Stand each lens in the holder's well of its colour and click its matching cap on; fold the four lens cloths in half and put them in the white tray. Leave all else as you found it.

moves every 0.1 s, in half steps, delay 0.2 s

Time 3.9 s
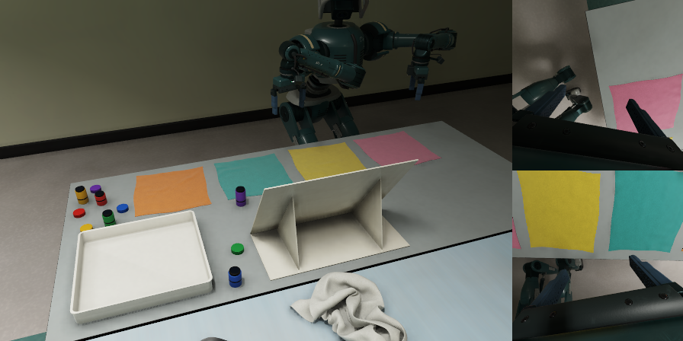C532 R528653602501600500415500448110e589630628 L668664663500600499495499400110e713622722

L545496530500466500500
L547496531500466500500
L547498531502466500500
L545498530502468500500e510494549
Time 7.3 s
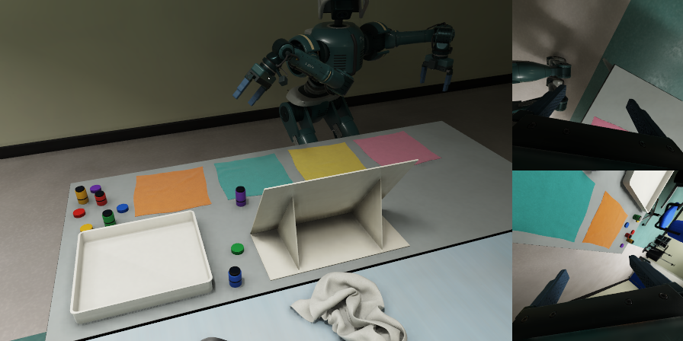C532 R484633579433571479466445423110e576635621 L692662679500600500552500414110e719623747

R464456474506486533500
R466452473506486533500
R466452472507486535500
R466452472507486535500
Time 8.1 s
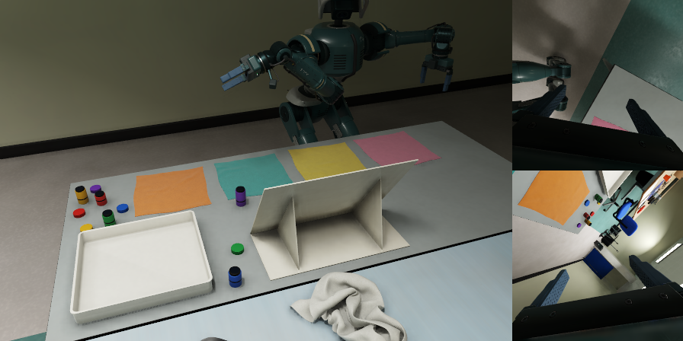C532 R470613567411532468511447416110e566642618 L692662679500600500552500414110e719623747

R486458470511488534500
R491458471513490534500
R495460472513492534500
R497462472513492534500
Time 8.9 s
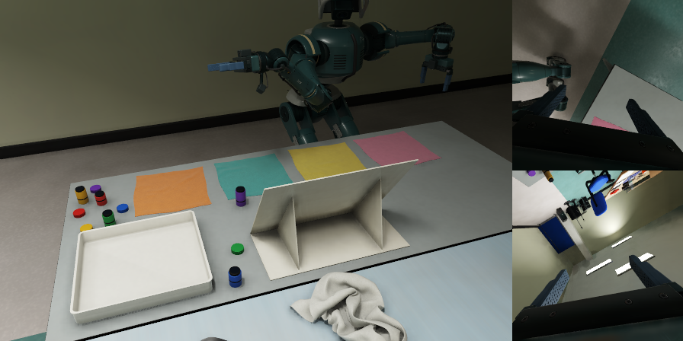C532 R466595554410493457543477413110e556649617 L692662679500600500552500414110e719623747

R507468469513490534500
R509470469513490534500
R511472468513492534500
R513476470513492534500
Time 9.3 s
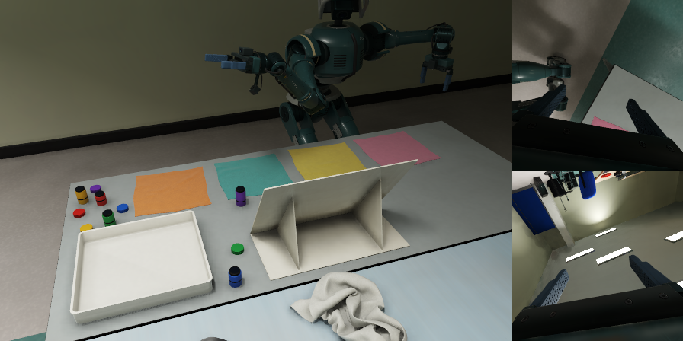C532 R468588548417475450552496415110e550652617 L692662679500600500552500414110e719623747

R515478469513492534500
R517480469515494535500
R517484469515494535500
R519488468515494535500
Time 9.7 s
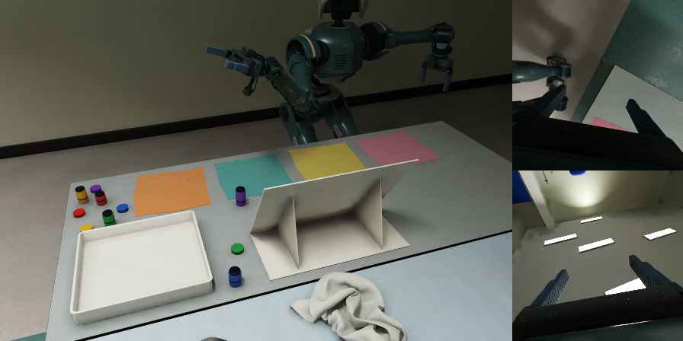C532 R471583541428460443554518418110e543655618 L692662679500600500552500414110e719623747

R519492470513494534500
R521494470513494534500
R523494469513494534500
R522498472515494533500
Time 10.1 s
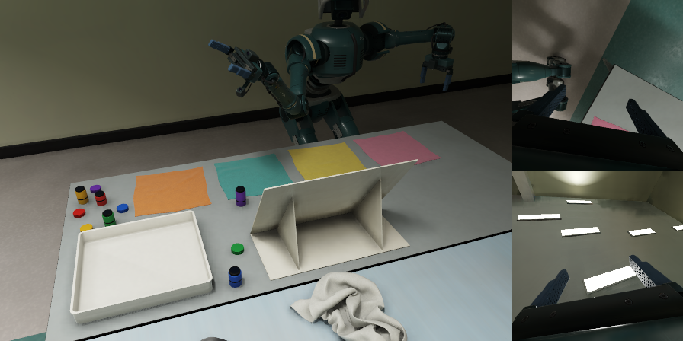C532 R475581535442450436550540423110e533658620 L692662679500600500552500414110e719623747

R522502472515494535500
R520504474515494535500
R520508474513494534500
R523510476513494534500
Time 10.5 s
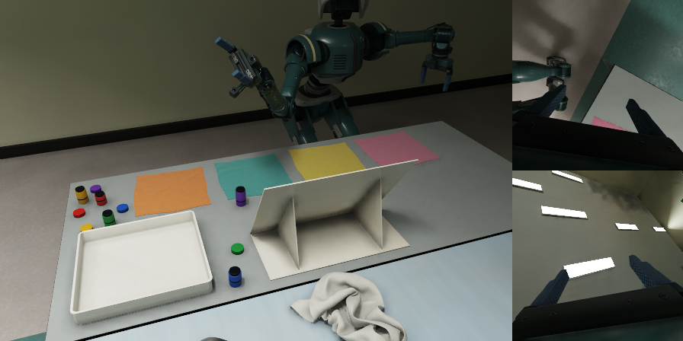C532 R480581529458444429540558430110e521659624 L692662679500600500552500414110e719623747

R523514476513494534500
R519516479513494536500
R517520479513494536500
R517524479513494536500
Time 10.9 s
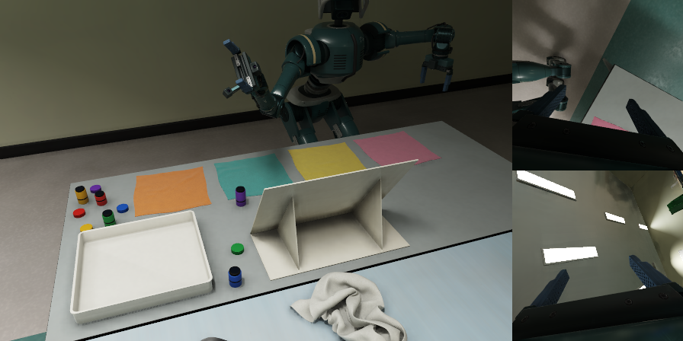C532 R484584524476442423526573437110e510658628 L692662679500600500552500414110e719623747

R518526481513494536500
R515528486513494534500
R514530488513494534500
R512530489513494534500
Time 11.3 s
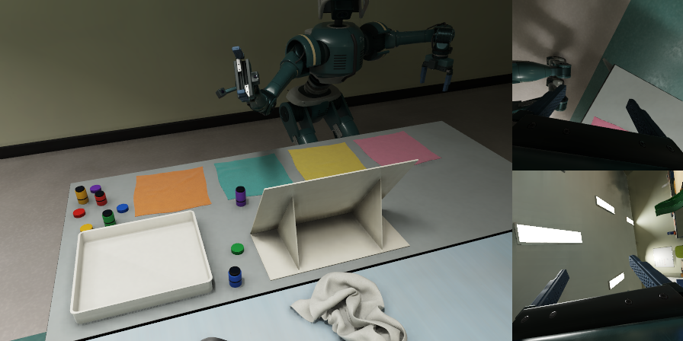C532 R488589521494445417508583445110e503656631 L692662679500600500552500414110e719623747

R508530492511492534500
R507532494511492534500
R505536497511492536500
R502538501509492537500
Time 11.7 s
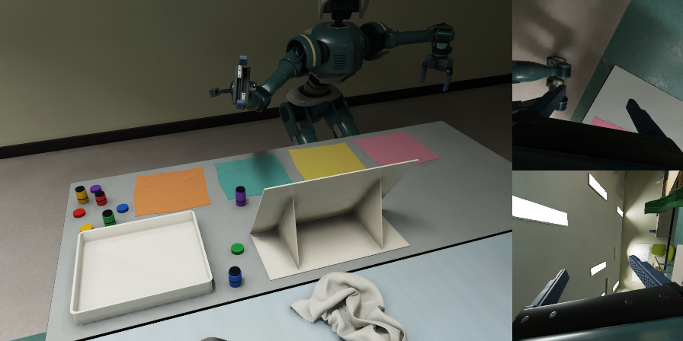C532 R490596519511452413489587451110e498653634 L692662679500600500552500414110e719623747

R499540504509492535500
R498540507511492534500
R500536508511492534500
R504534509509490535500
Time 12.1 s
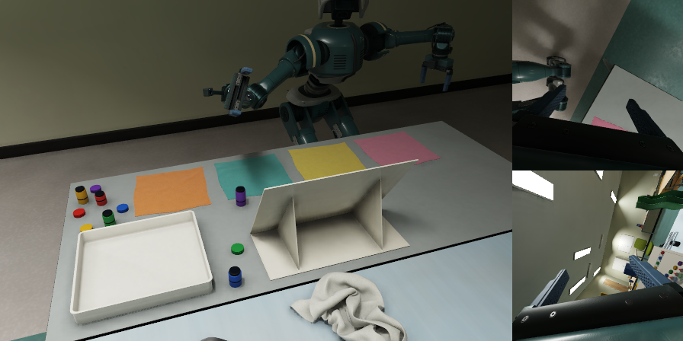C532 R490604520528463411469584456110e494651636 L692662679500600500552500414110e719623747

R513534509508488533500
R523530511509486529500e482480511
R549528514512480522500
R577520518512472514500
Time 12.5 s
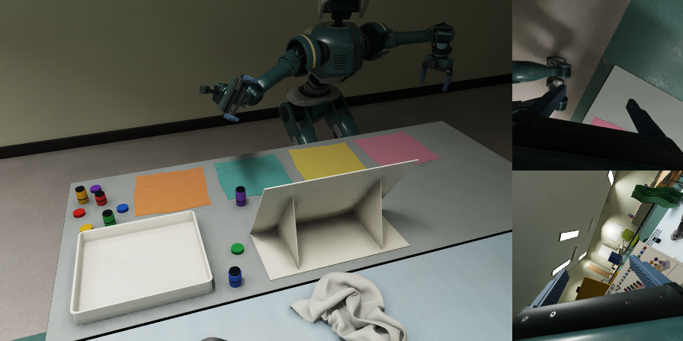C532 R493611522542477412453577457110e491648638 L692662679500600500552500414110e719623747

R600514518512468507500
R606506518511468503500
R583504516509476502500
R539500509502488501500
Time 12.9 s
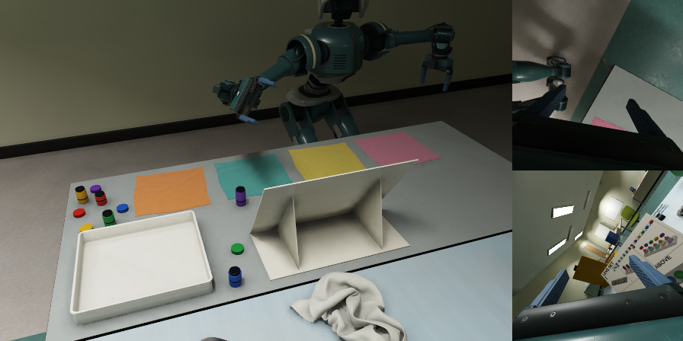C532 R512614526561487422457578454110e491647638 L692662679500600500552500414110e719623747

R509500502500496502500
hold
hold
R507500502500498500500
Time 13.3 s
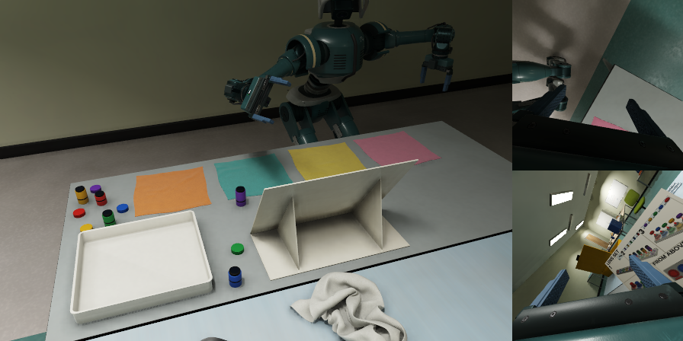C532 R517614527566489425459578453110e491647637 L692662679500600500552500414110e719623747

R542504510504488501500
R584508522509476504495e504496493
R605512531514470507500e504492493
R603512540515468511494e504490493
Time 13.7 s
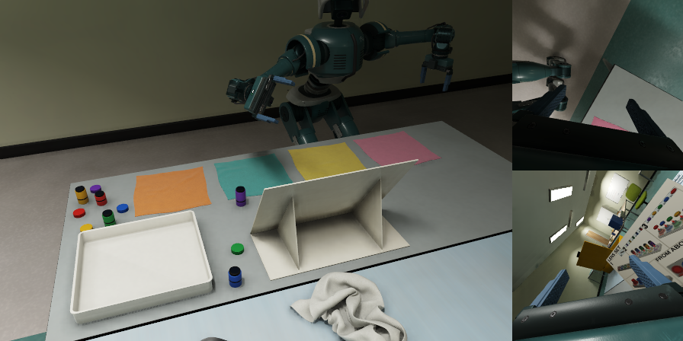C532 R526615529572493431462579451105e492647637 L692662679500600500552500414110e719623747

R603518546518468512500
R597520550518470514495
R596522552518470514500
R592524555518470514495
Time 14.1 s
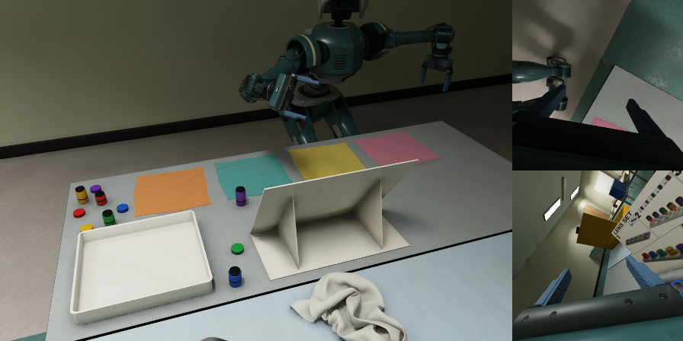C532 R547618539586507449466581453094e493645635 L692662679500600500552500414110e719623747

R587528558519472516500
R577528559518476520494
R570530565518478522500e504488493
R567534568519478524494e508488490
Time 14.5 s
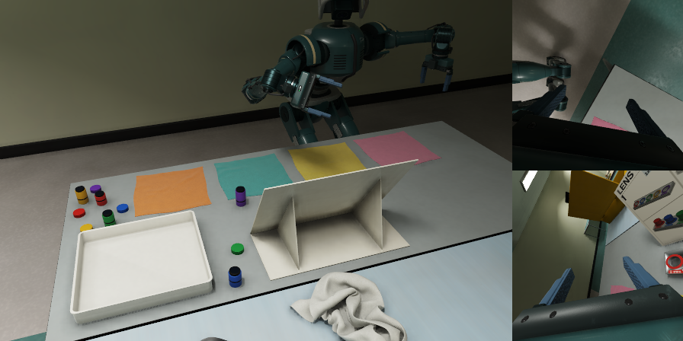C532 R565623551592523469464583456083e496645633 L692662679500600500552500414110e719623747

R561536569519476524500e512492489
R557536570519478524496
R548538568517482527500
R539538564514486530496
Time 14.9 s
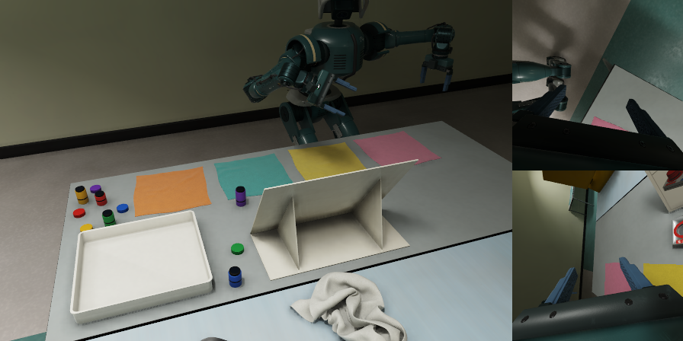C532 R579631566590543488456581461073e497643631 L692662679500600500552500414110e719623747

R531540566514486531500
R525540566515488533497
R519542565513488534500
R514540563511490534500
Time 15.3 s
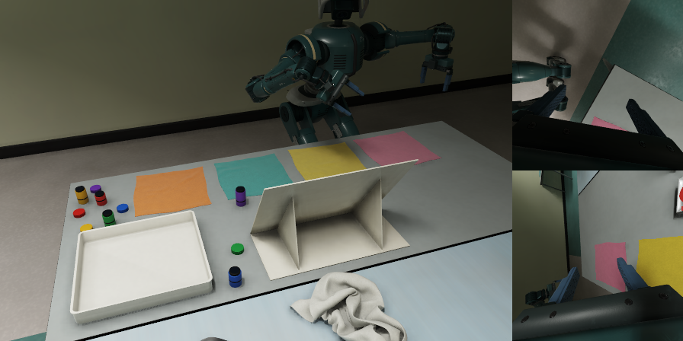C532 R586639580578563501442573464066e500642629 L692662679500600500552500414110e719623747

R505540561509494535500
R500538558507498535500
R491536554505498536500
R487538553504498538500
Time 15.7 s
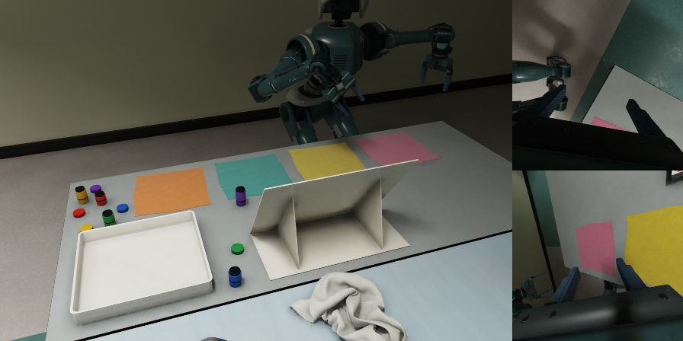C532 R587648593559580508426558465066e502641627 L692662679500600500552500414110e719623747

R480536551504500538500
R474532546501502537500
R473528540497504536500
R473524534494506534500e503480495
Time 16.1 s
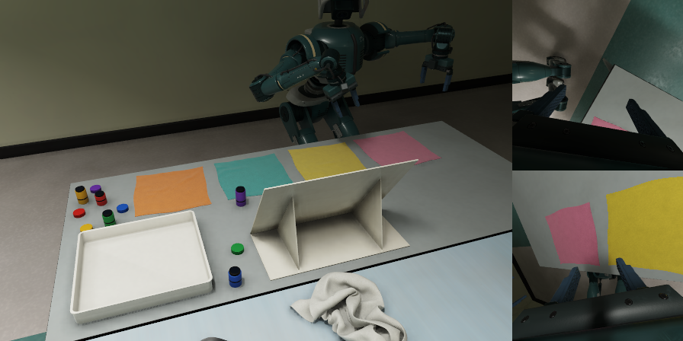C532 R583655603534593509413535465066e503640626 L692662679500600500552500414110e719623747

R471520530494506533500e498476499
R471516524493506529500e500478498
R476514520494504524500e501482498
R480512518497504521500e500488498
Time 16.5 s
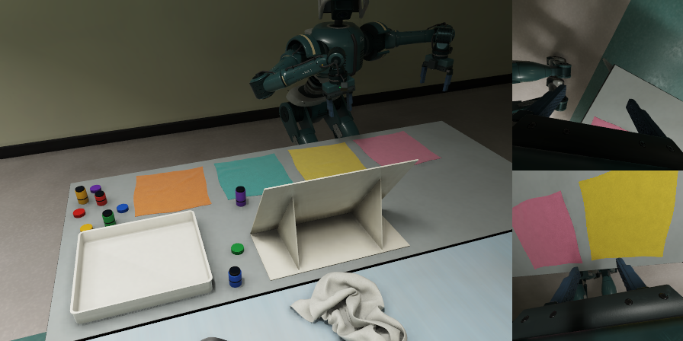C532 R577660609512599503406512468066e503636626 L692662679500600500552500414110e719623747

R485508514498502515500e503490497
R492506508498502509500e500490500
R497502503
hold
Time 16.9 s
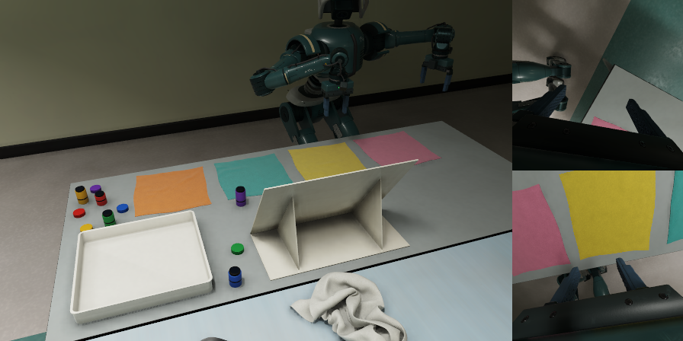C532 R573662612500600500404500470066e504634625 L692662679500600500552500414110e719623747

hold
hold
hold
B500498500
R500500500 B501495500
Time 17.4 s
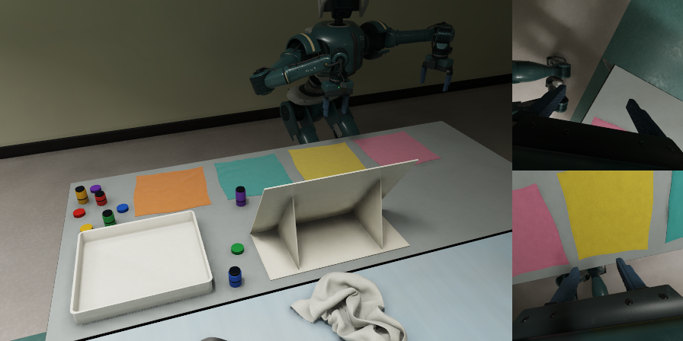C532 R573662612500600500404500471066e503634625 L692662679500600500552500414110e719622748

B503490500
B504486500
B505482500
B505479500
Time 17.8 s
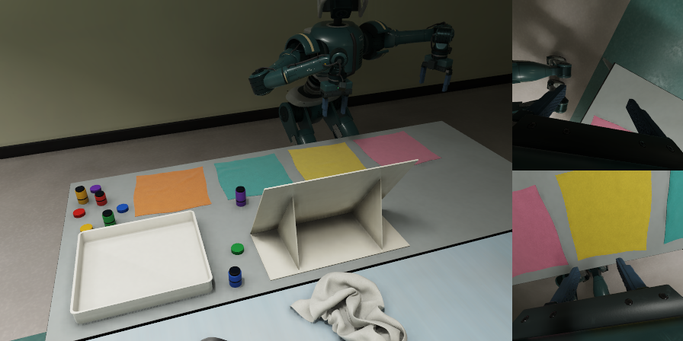C532 R571662610500600500404500471066e501634623 L690662677500600500552500414110e716622745

B506476500
B507473501
B508470501
B508468500
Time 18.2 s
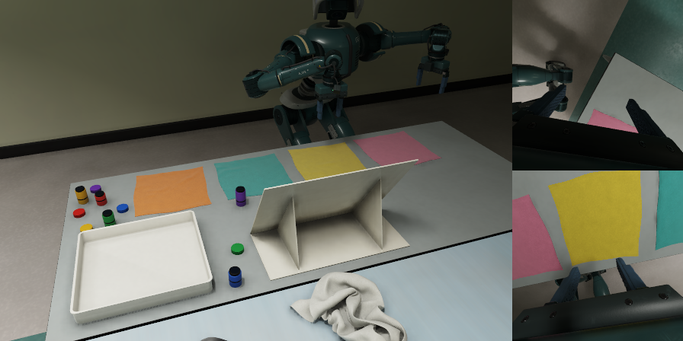C532 R565662603500600500404500471066e494634615 L683662670500600500552500414110e709622738

B508465500
B509463500
B510462501
B510462501
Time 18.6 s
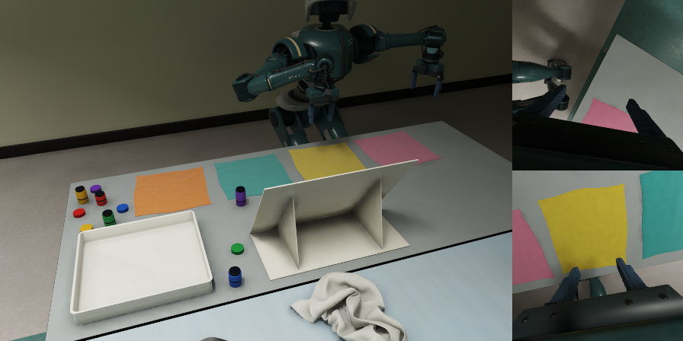C532 R555662593500600500404500470066e483634605 L673662660500600500552500415110e699622727

B510461501
B510460500
B510460500
B510461500
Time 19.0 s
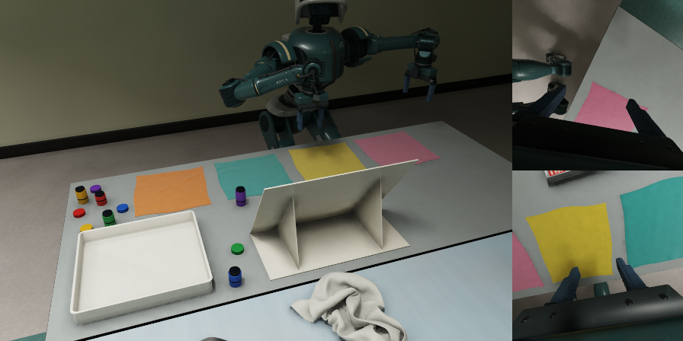C532 R543662581500600500405500470066e472634592 L661662648500600500552500415110e687622715

B509463500
B509464500
B509465501
B508468501
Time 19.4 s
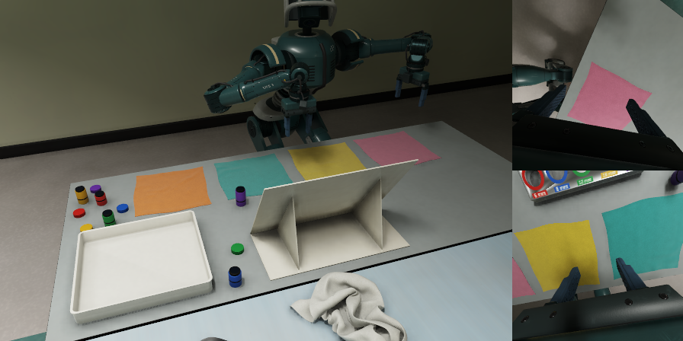C532 R531662569500600500405500470066e460634580 L650662636500600500552500415110e675622703

B507470500
B506474500
B506476500
B506480500
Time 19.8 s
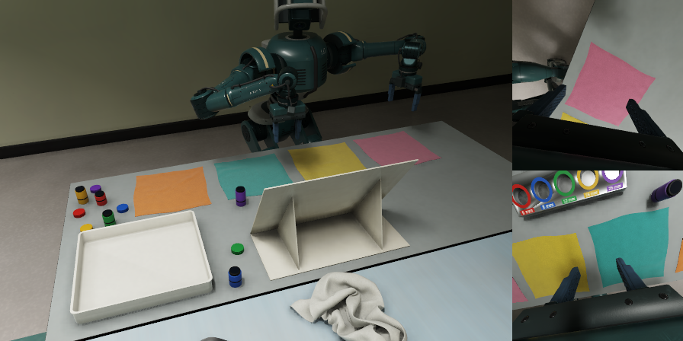C532 R522662559500600500405500470066e451634571 L640662627500600500552500415110e666622694

B505483500
B503487501
B502491501
B501495500
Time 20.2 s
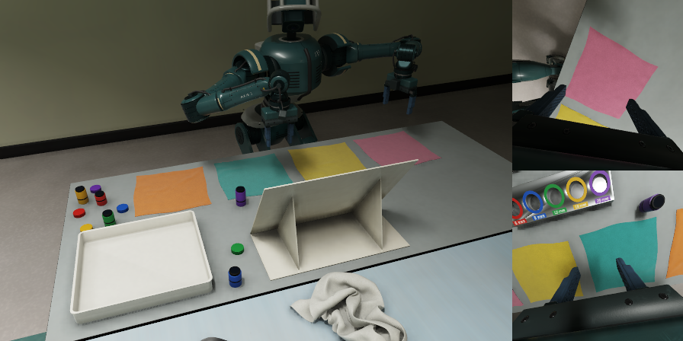C532 R516662553500600500405500470066e446634565 L634662620500600500552500415110e661622689

hold
hold
B500499500
B501497500
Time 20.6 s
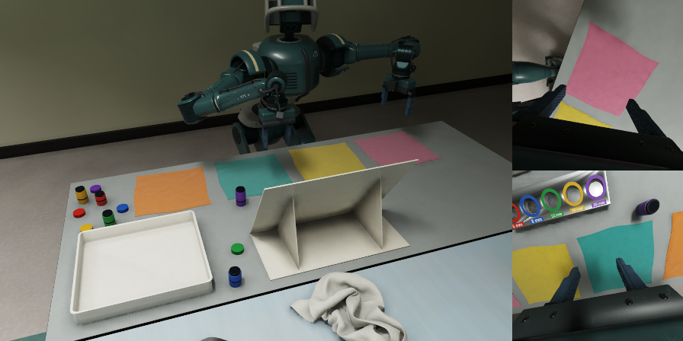C532 R515662551500600500405500470066e445634564 L633662619500600500552500415110e660622688

B501496500
B501495500
B501494500
B502494500
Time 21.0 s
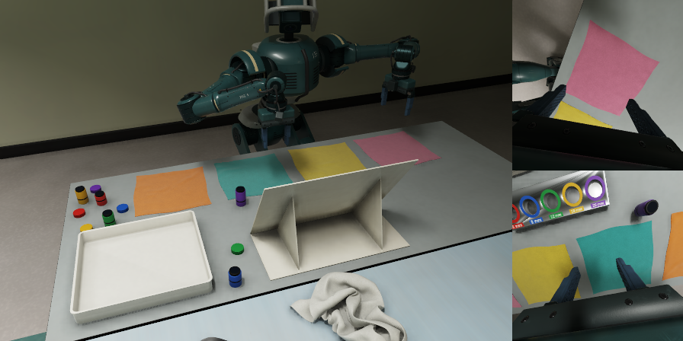C532 R514662551500600500405500470066e444634563 L632662618500600500552500415110e659622687

B502493500
B502493500
B502492500
B502491500
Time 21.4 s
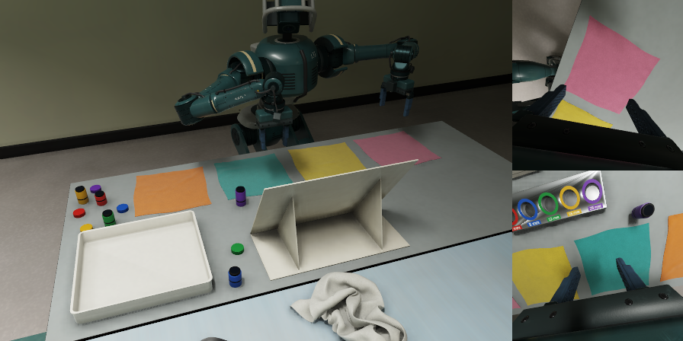C532 R512662549500600500405500470066e442634561 L630662616500600500552500415110e657622685

B503490500
B503490500
B503490500
B502490500
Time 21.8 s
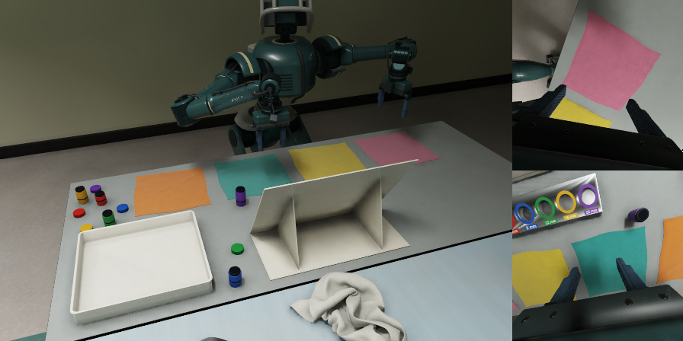C532 R509662546500600500405500470066e439634558 L627662613500600500552500415110e654622681

B502490500
B502490501
B503489501
B503489500
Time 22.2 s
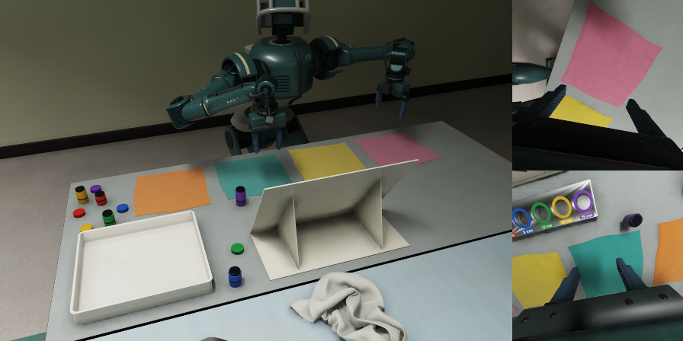C532 R506662543500600500405500470066e436634555 L624662610500600500552500415110e651622679

B503489500
B503490500
B503490500
B502490500
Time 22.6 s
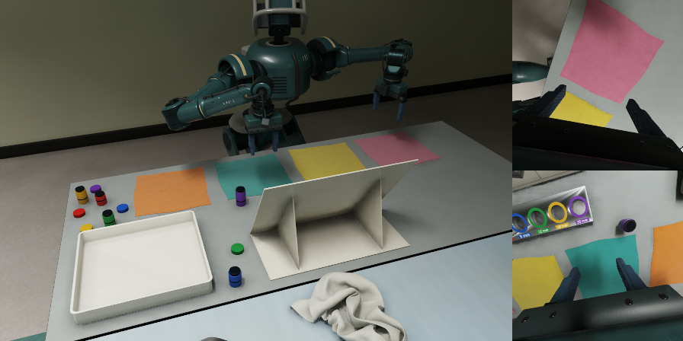C532 R503662539500600500405500470066e433634551 L621662607500600500552500415110e647622675

B502490500
B502491500
B502492500
B502493500
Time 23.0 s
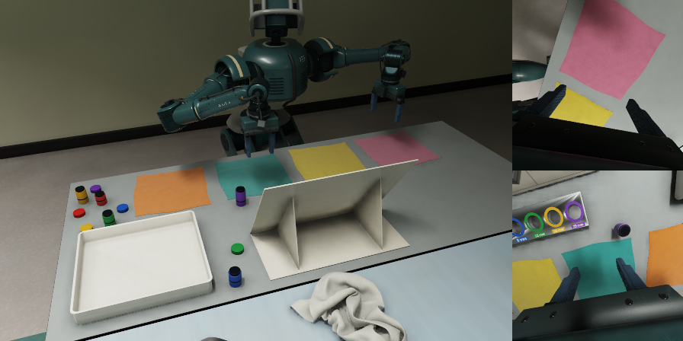C532 R500662536500600500405500470066e430634549 L618662604500600500552500415110e644622672

B502493500
B502494500
B501495500
B501496500
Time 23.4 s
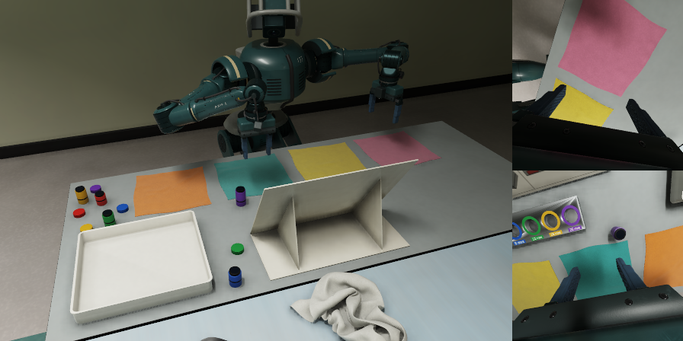C532 R498662534500600500405500470066e428634546 L616662602500600500552500415110e642622670

B501496500
hold
B500498500
hold
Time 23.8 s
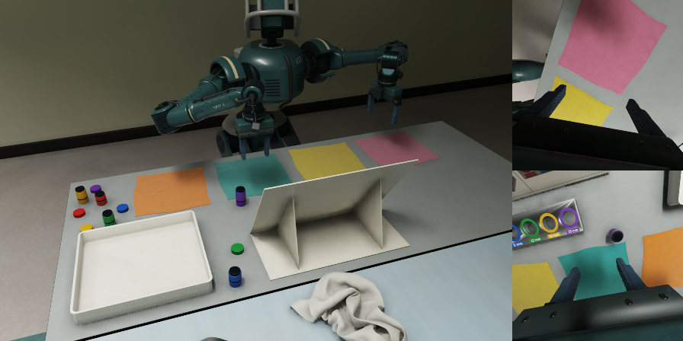C532 R497662532500600500405500470066e427634545 L615662600500600500552500415110e641622669

hold
hold
hold
hold
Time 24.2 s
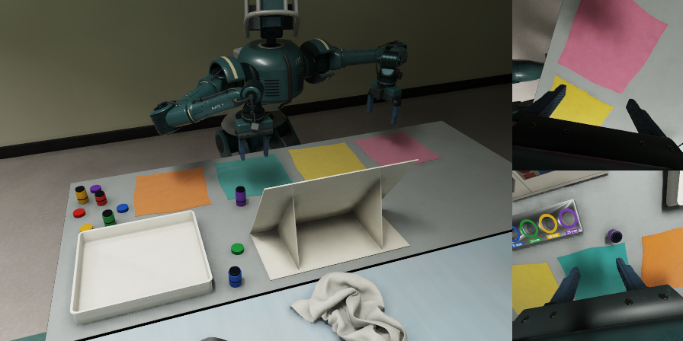C532 R497662532500600500405500470066e426634545 L614662600500600500552500415110e641622669

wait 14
B500499500
B498493500
B495484500
B492476500
B492473500
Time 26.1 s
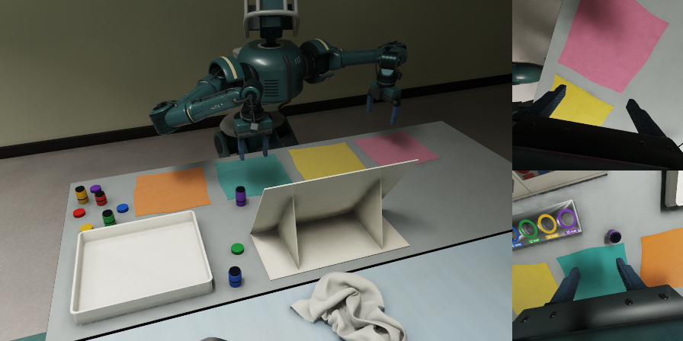C532 R494662532500600500405500470066e423634544 L612662599500600500552500415110e638622668

B492474500
B494479500
B496487500
hold
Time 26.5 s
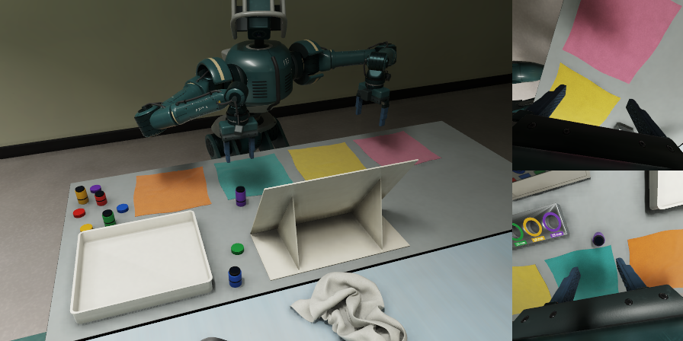C532 R483662529500600500405500470066e413634541 L600662597500600500552500415110e627622665

hold
hold
hold
hold
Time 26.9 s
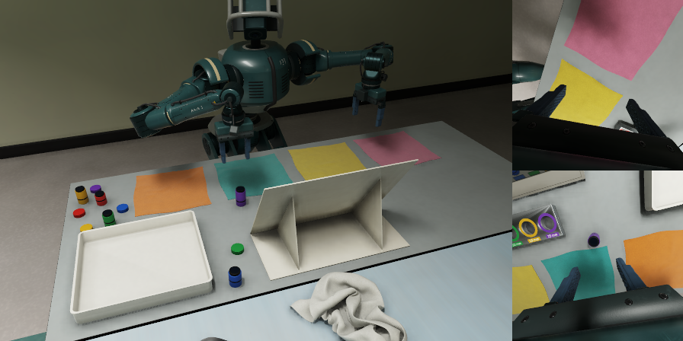C532 R482662528500600500405500470066e412634541 L600662596500600500552500415110e626622665

R503512495500500500503e498496500
R504528491500500500497e495494503
R506544484e493502504
R508556482500498498495
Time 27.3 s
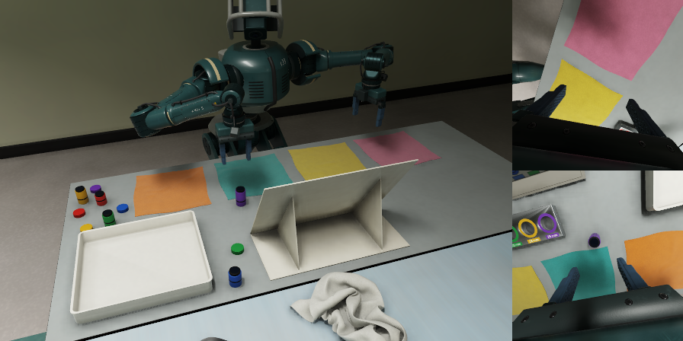C532 R482664527500600500405500470066e411633541 L600662596500600500552500415110e626622665

R509558479
R508552482
R505538488
R502524493
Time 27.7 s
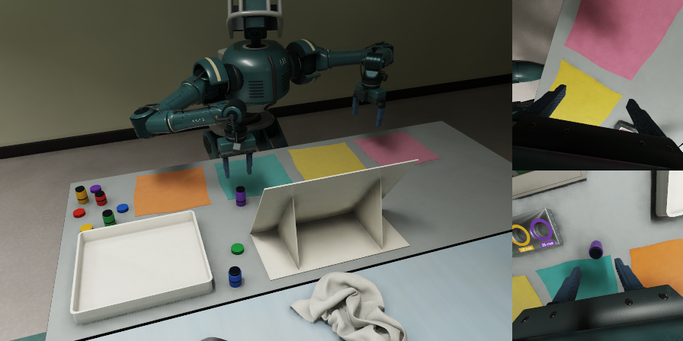C532 R484676523501600500405501469061e411636542 L599662596500600500552500415110e626622665

R501512496
hold
hold
hold
